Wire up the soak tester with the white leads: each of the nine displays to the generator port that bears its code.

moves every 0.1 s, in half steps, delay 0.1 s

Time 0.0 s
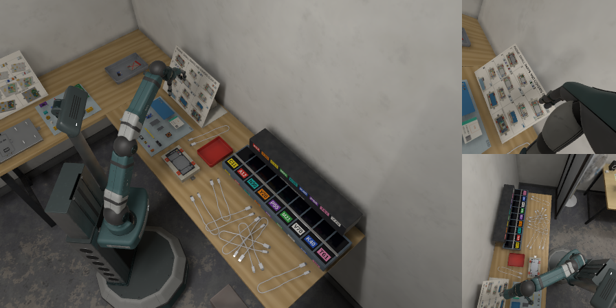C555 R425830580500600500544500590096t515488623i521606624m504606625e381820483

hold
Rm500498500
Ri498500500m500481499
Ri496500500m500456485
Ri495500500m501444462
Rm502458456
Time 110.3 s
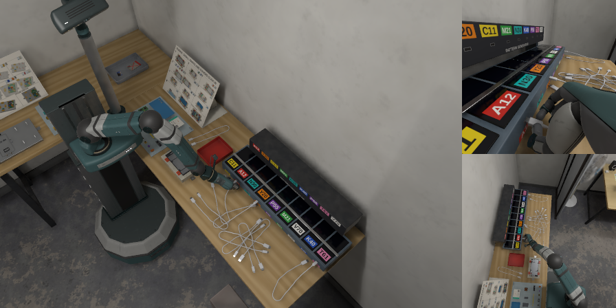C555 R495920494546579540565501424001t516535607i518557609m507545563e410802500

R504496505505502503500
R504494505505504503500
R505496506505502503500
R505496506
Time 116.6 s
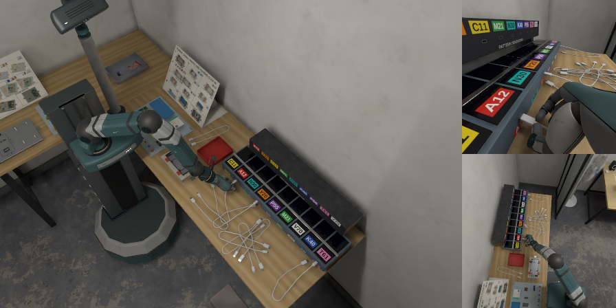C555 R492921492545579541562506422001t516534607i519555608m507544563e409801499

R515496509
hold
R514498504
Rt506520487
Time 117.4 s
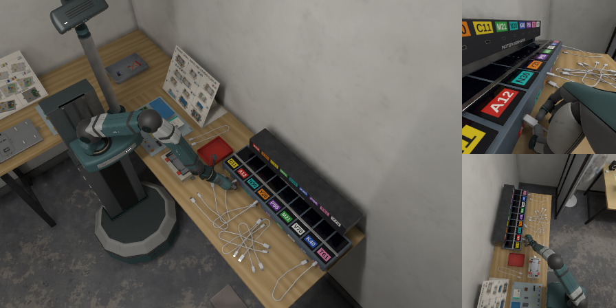C555 R493920494544579542562506422001t514534607i519555608m507545563e409801500

R510498500
hold
hold
R513498500
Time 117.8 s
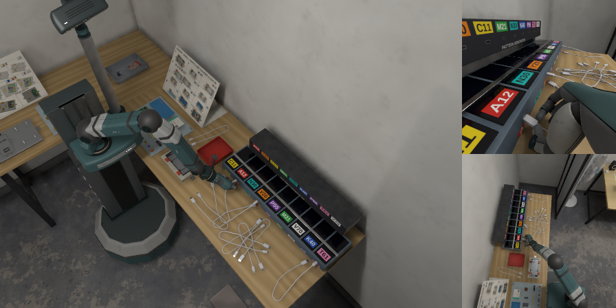C555 R493920494544579542562506422001t514534607i519555608m507545563e409801500

R513496500
R516494500
R517494499
hold
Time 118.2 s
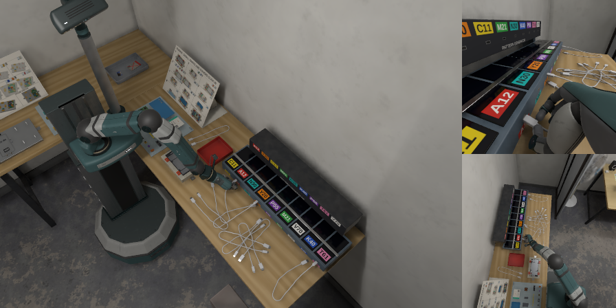C555 R493920494544579542562506422001t514534607i519555608m507545563e409801500

hold
hold
R509500498t505515491i503486491
R506500498t502506497i501495497
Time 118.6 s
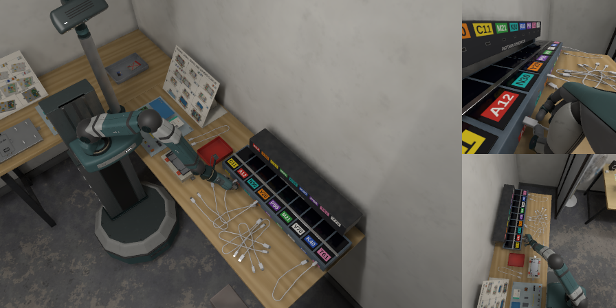C555 R494919493544579542562506422001t513534607i519556609m507545563e409801500

R503500497t500499500i500501500
R501500494502502499500t500496500i500503500
Rt500494500i499505500
Rt503492500i499509500m500499505
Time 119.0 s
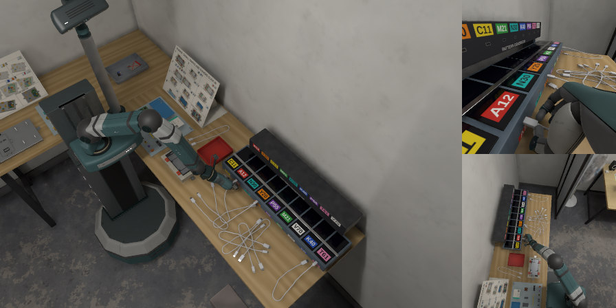C555 R494919493545579542562506422004t513532607i519557609m507545563e409801500

Rt504497500m500500506
Rt504501500i500504500m500500506
Ri500501499m499500506
Rm499499505
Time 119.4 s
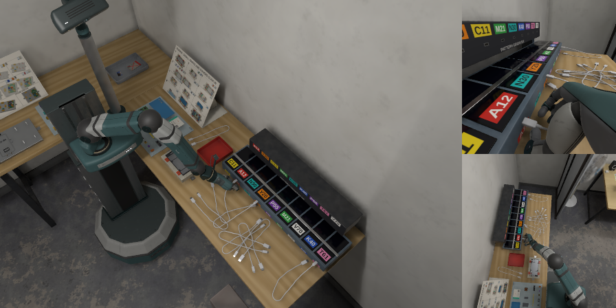C555 R494919493545579542562506422012t516528607i518565608m507544569e409801500

Rt500498499i499503499
R499496498m500500502
R497490497
R492484494497498500500t500499500
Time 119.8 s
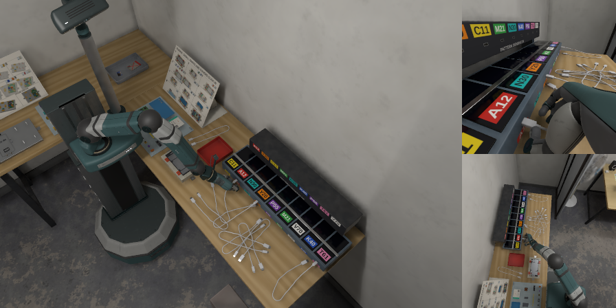C555 R494919493545579542562506421012t517528606i517567607m506543574e409800500

R485478491493496501500
R476476489485490504500
R466478487477482506500
R455486485464470509500
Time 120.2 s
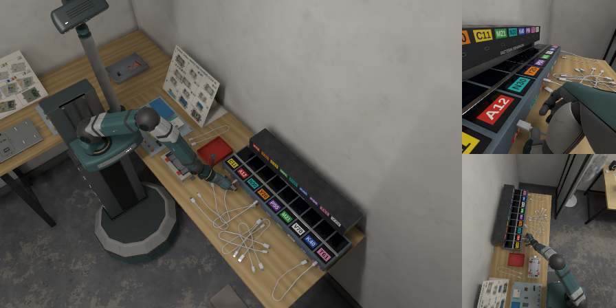C555 R491915491543581539564502423014t517527606i517568607m506543574e407796499

R449494485454462510500
R445500486446454513500
R443506490445450514500
R444506492443450516500
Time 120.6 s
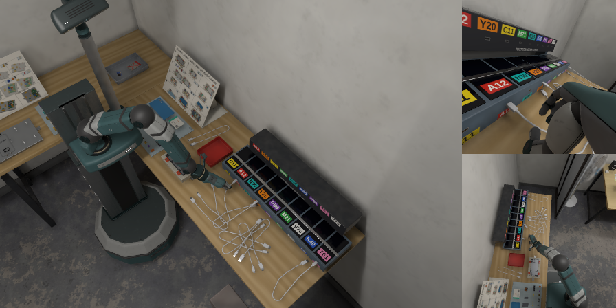C555 R480914487529593521582486444014t517527606i517568607m506543574e403790498

R444506492443450516500
R442506493443448516500
R441508494443448516500
R442508493443448516500
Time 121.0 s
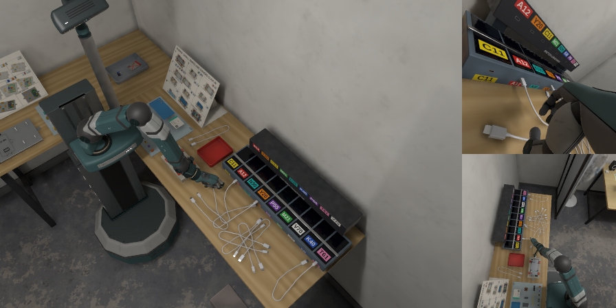C555 R468915484517598489597481485014t517527606i517568607m506543574e400786497

R442508493443448516500
R444510494445448514500
R445510493446450513500
R451510494453456512500
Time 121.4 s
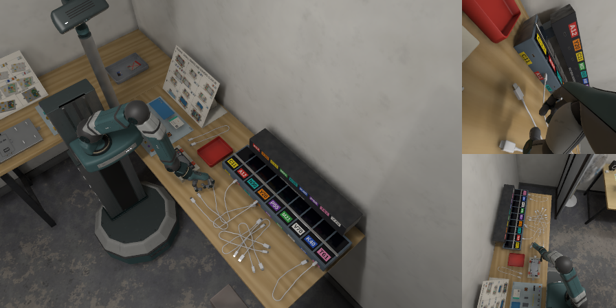C555 R456917481518589457596493527014t517527606i517568607m506543574e399784498

R459510495462466510500
R471508496474476509500
R483504495484484505500
R492502496491492502500
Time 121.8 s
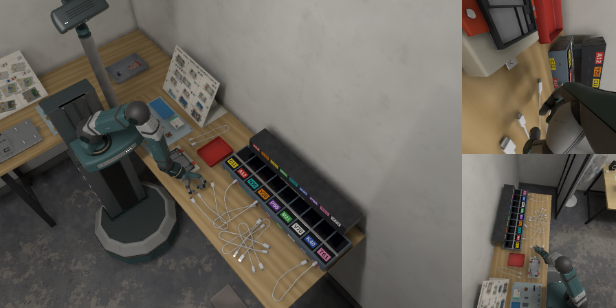C555 R448918480526575440586511550014t517527606i517568607m506543574e400785497

hold
R499500498
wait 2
R503506497501500502500t500501500i500499500
R507512496t501507498i501493498m500500498
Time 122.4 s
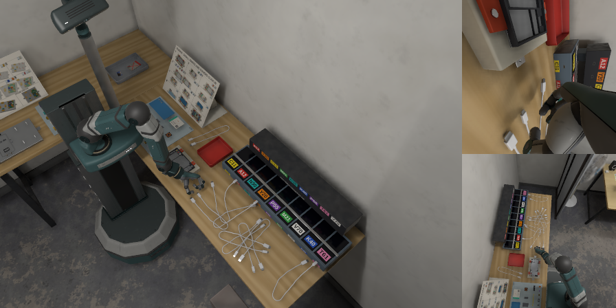C555 R447918479527573438584514553014t517527606i517568607m506543574e400785497

R511522494t500502499i500498499m501500500
R509526495500502500500t501509497i502492497m500500498
R506528498t500500501i500498500m500500501
R503522500t500506499i501493498m500500498
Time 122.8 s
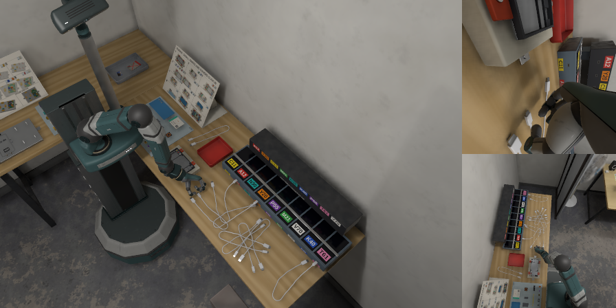C555 R449923478526574438584514552005t518533604i518562605m506543573e403790496

R500516500500500500500t500497501i500500501m500500501
R500510500t500497501i499503502m500500501
Rt500496502
hold
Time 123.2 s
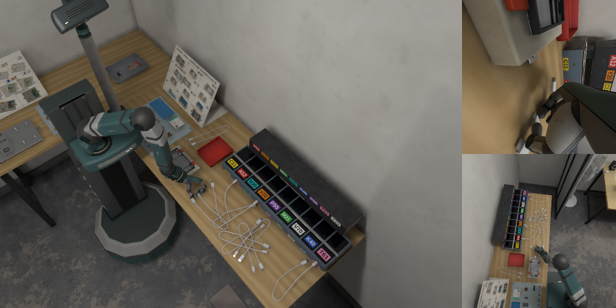C555 R449926478526574438584514552004t518532605i518561606m506543573e404792496

hold
Ri500502501
Ri499503502
R501502502
R505502503
R511502507502500499500
R514502507502500496500i499503502
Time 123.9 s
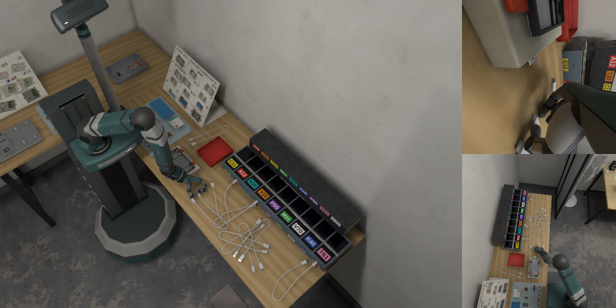C555 R449926479526574438584514552007t518531606i518563607m506543574e404792496

R512504505505504491500
R508504504509508485500
R505504503509510485500
R503504500507508489500
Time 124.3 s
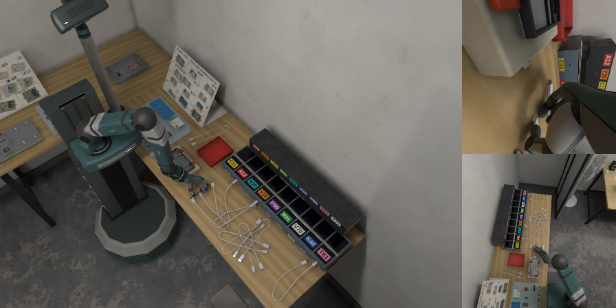C555 R452926480529574440586507550008t517531606i518564608m506543574e405794497

R502504499503504495500t500499500
hold
hold
Rt500505500i500495500
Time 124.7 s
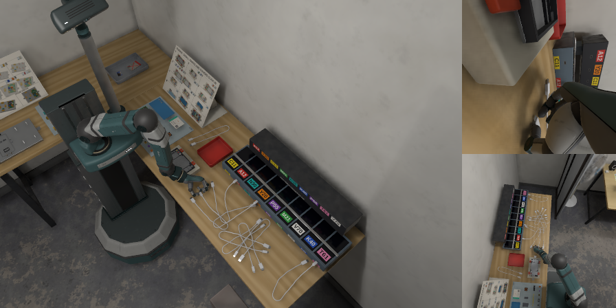C555 R452926481531575441588501547009t517530606i518564608m506543574e406796497

Ri501495500
R500504500500500500500i501495500
Ri501495500
Ri500495500
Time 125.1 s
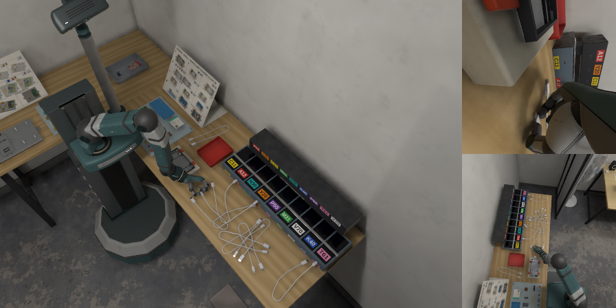C555 R452926481531575441588500547002t517534606i518560608m506543574e406796497

Rt500497500i500499500
R499504498t501500498i501497498m500500499
Rt501505497i501494497m500500497
Rt501508496i502491496
Rm500500497
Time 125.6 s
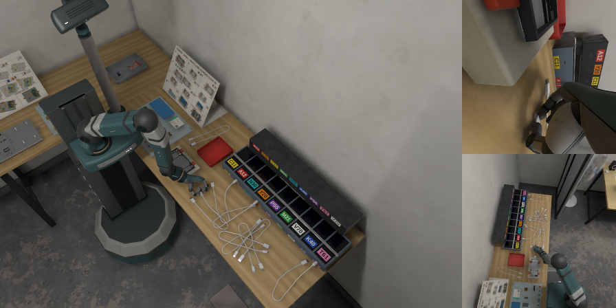C555 R452926481531575441588500547001t518534605i518558607m506543572e406796497

Rt501507497m500500497
R497500500500500500500i501492496m500500497
R497492500m500500497
R500484500t500507497m500500497
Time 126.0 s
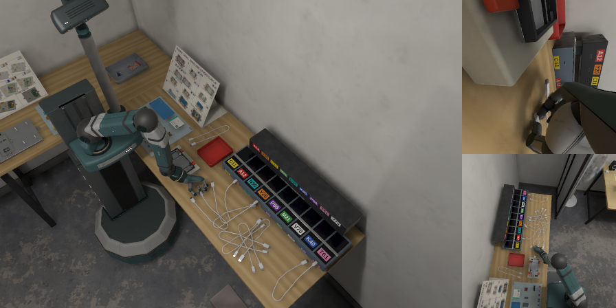C555 R452926481531575441588500547001t518534606i519558608m506543568e406796497

R502480499t500505498i501494498m500500497
R500484500t500503499i501496499m500500497
R499488498m500501498
hold
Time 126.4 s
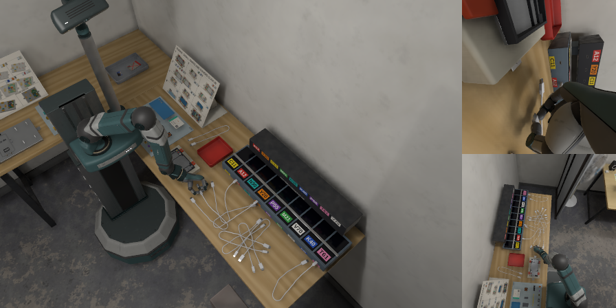C555 R452922481531575441588500547001t518534606i519557608m507543565e404793497

R500498500m500501499
hold
hold
R509494498503502500500
R521488494504504502500t499502499i500497498m500500501
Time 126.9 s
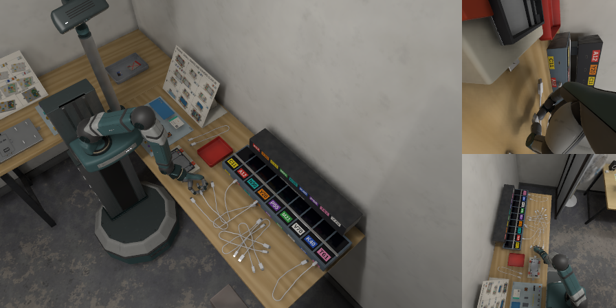C555 R452922481531575441588500547002t518534606i519557608m507545563e404792497

R542480489510508502500
R563478482514512504500m500500502
R591478475521516506500
R612482470525520508500
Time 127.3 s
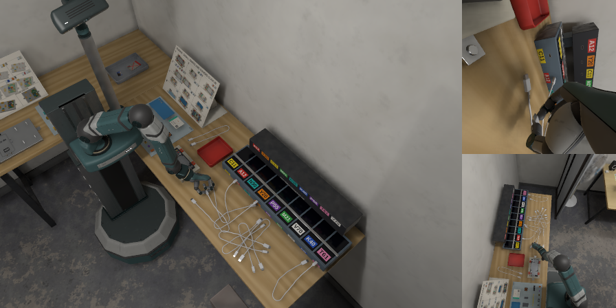C555 R465918477524581447592499539002t518534606i518557608m506545565e402789497

R624492468526522510500t501503498
R624504468526524510500t501504498m500500499
R611516474525522508500i501497498
R594526480522522505500t500505498i501496498m500500498
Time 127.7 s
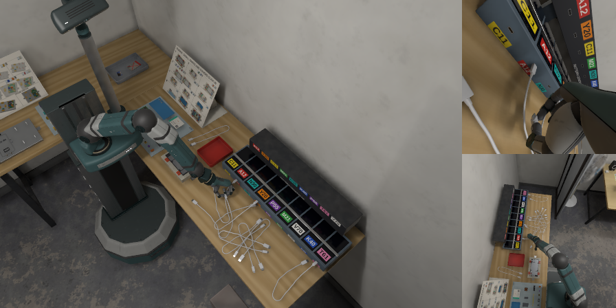C555 R487918471512590459597499526001t518534606i519557608m507545565e405794495

R565532488521520504500
R542532494521522501500
R520526502526530500500t501506497i501494497
R507520505532538497500t501505498i501495498
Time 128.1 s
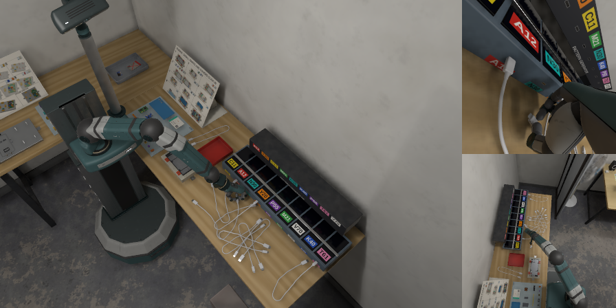C555 R499925470503596472600500510000t518537605i519555606m507545563e410808494

R499512506537548495500t500503499i500497499
R497506503541554493500t499501502i499499502m500499511
R496506501529538494500
Rt500502502
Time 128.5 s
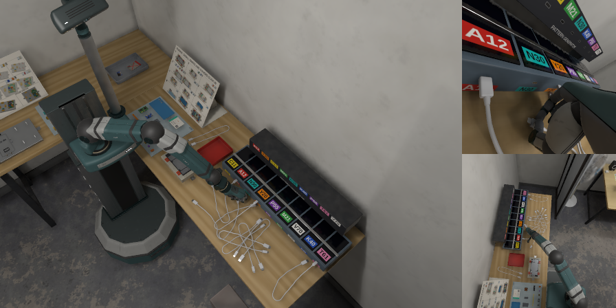C555 R499926471501600498597498475000t517540605i519551606m507543569e411811492

Rt501503501
R500500500500500500500t501501501i500501501
Rt501501500i500499500
Rt501503498i501496498m500500497
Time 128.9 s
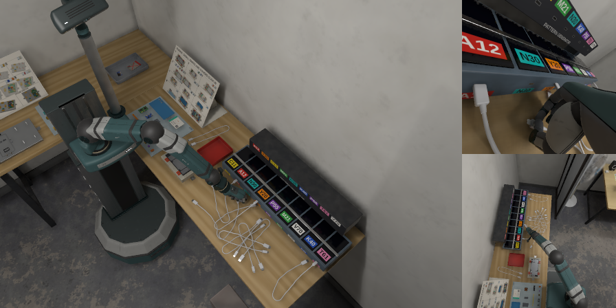C555 R499926471502600500596498472000t517540606i519553608m507543574e410810492

Rt501505497i501494497
Rm500500497
R500502500m500500498
Rt501502499i501498499
Rt500495500i499506500m500500501
Rt500489502i498513501m500500502
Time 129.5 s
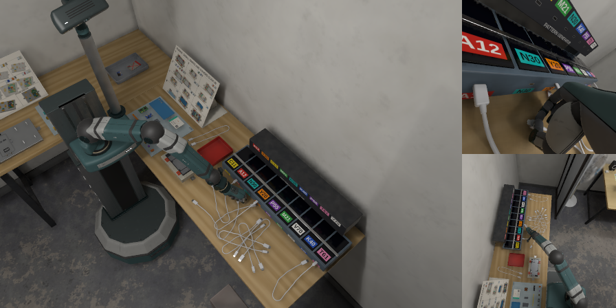C555 R499926471502600500596498472000t518541606i520551607m507544570e410810492

Rt500489500i498514501m499500504
Rt500488502m499500502
Rt500490501m500500502
Rm500500501
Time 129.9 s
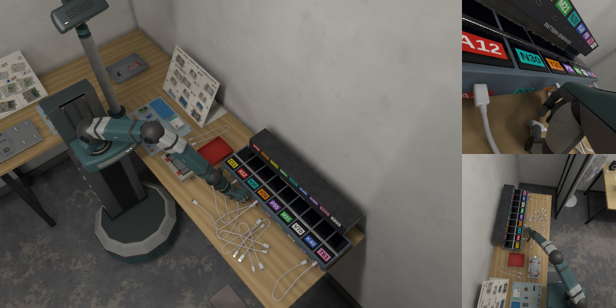C555 R499926471502600500596498472010t517529606i518566608m506543573e411810492

Rt500496501
Rt500501500
Rt500503500
hold
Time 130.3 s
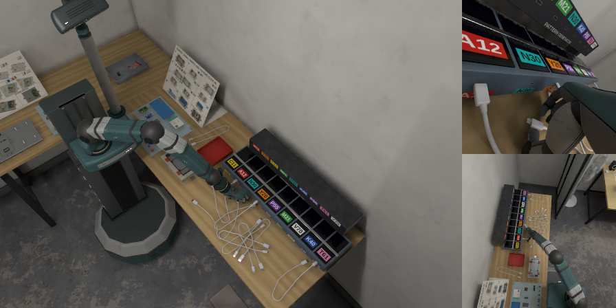C555 R499926471502600500596498472015t518525607i518566608m506543574e411810492

R499500498t500502500
R499504496
R498506494500500503500
R498508494
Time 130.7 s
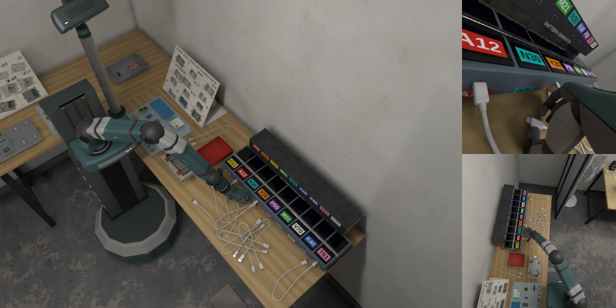C555 R499927471502600500596498472013t518527607i518566608m506543574e411811492

R499506496500500503500
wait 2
R499502498
hold
Rt499501499i499500500
hold
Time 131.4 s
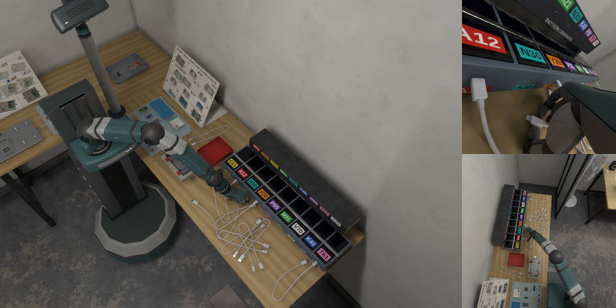C555 R499928470500600500596500473012t517528606i517566607m506543574e411812492

Rt500502500i500498501
Rt500504500i500496500
hold
Rt501504500i501495500
Ri500496500
Ri500496500
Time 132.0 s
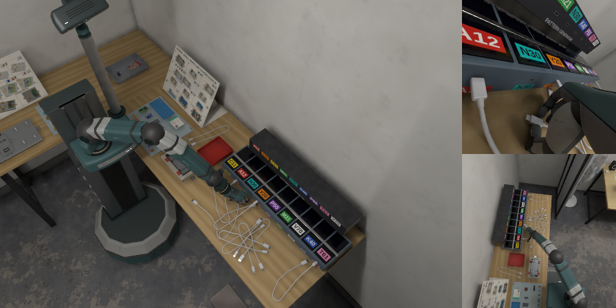C555 R499928470500600500596500472006t517532606i518562607m506543574e411812492

Rt500497500i501496500
Rt500498500i500500501
Rt500502499i500498499m500500499
Rt501507497i501495497m500500497
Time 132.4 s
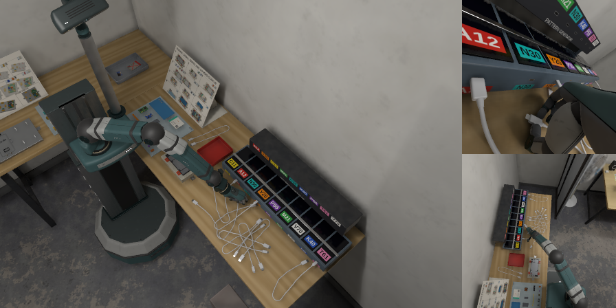C555 R499928470500600500596500472005t518531606i519559607m506543574e411812492

Rt500509496i501493496
R500500500m500500497
R500496500i501493497m500500497
R500488500m500500497
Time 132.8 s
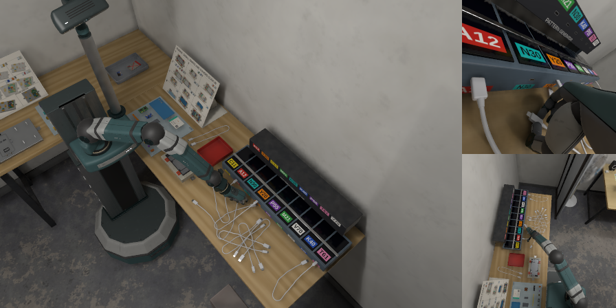C555 R499928470500600500596500472001t518534605i518558607m506543571e411812492

R500480500i502492497m500500497
R500478500t500507497m500500497
R500482500
Rt500508497i501491496m500500497
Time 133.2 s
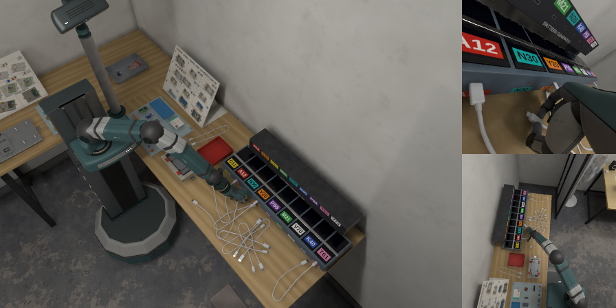C555 R499924470500600500596500473001t518535606i520558608m506544567e410809492

R499496498
hold
Rm500501498
hold
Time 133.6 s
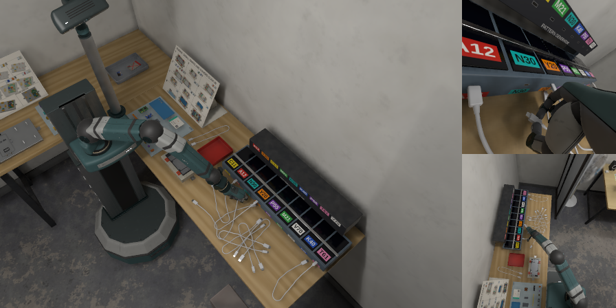C555 R498923470500600500596500472000t518535606i519557608m506544564e410808492

hold
R500500500504506499500t501507497i501493495m500501499
R499500498507512496500t501506498
R497502497515522493500i500494496
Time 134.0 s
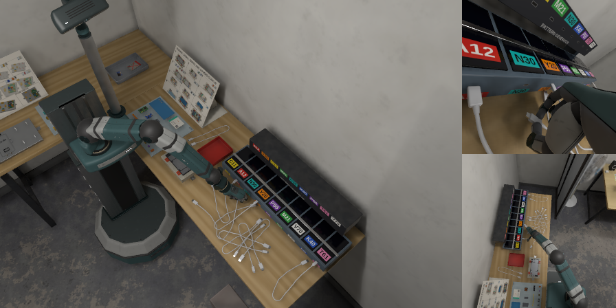C555 R498923470500600501596500471001t518535606i519557608m506545563e410808492

R495504497521530491500t500505498
R496508498524536488500
R496512501526538484500
R498514504528540480500
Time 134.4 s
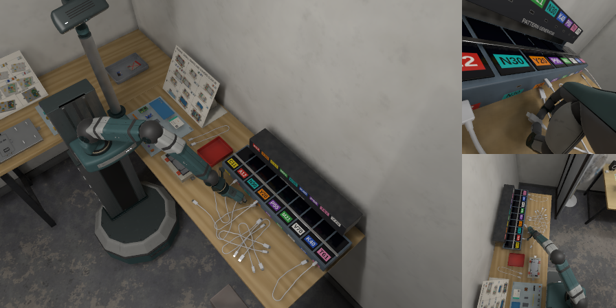C555 R498924470508599513588500453002t518535606i518557608m506545562e409808491

R499514506529540476500
R499512506532542469500
R499510506534542462500
R501506504532540461500
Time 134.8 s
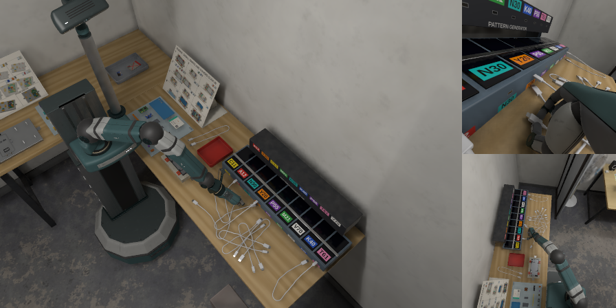C555 R499926472530591528571498429002t518535606i518557608m506545562e410810491

R501504504529532463500
R500504503521522472500
R500504503513514481500
R501502502507506489500
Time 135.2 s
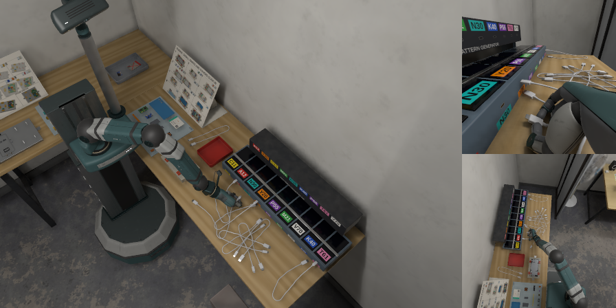C555 R500927473560572535551500414002t517534606i519557607m506545562e411814490

hold
hold
R500502500
hold
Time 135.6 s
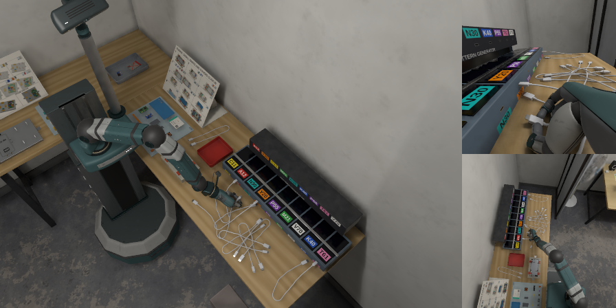C555 R500926473563570535549500413002t517534606i519557607m506545562e411815490

hold
hold
hold
hold
R500502500498498504500
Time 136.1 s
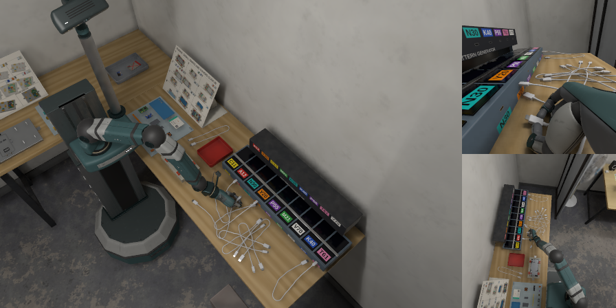C555 R500927473562570535549500413002t517534606i519557607m506545562e411815490

R500500500495496509500
R500500500496496508500
hold
hold
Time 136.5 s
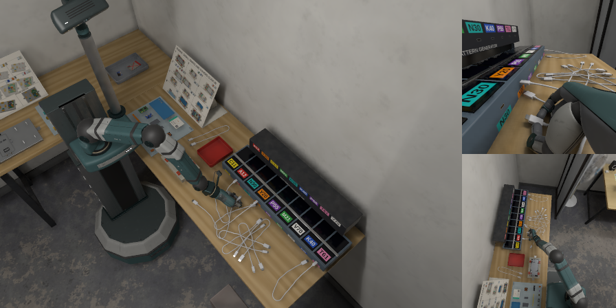C555 R500927473558573535552500414002t517534606i519557607m506545562e411814490

Rt502504498i501496498
Rt500501500i500499500
Rt500499500i500501500
Rt500496501i500503500
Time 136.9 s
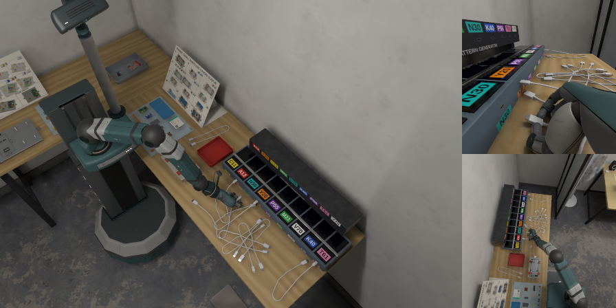C555 R500927473558573535552500414002t517534606i519558607m506545562e411814490

Rt500497501
Rt500498500
hold
Rt500500499
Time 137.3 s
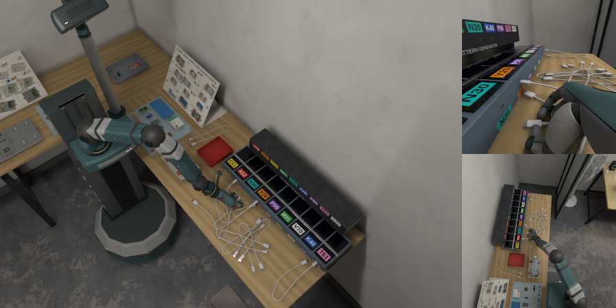C555 R500927473558573535552500414007t517531607i519560607m506545562e411814490

R500502500i500501500m500500501
Rt500501500i499501500m500499503
R500502500m500499505
hold
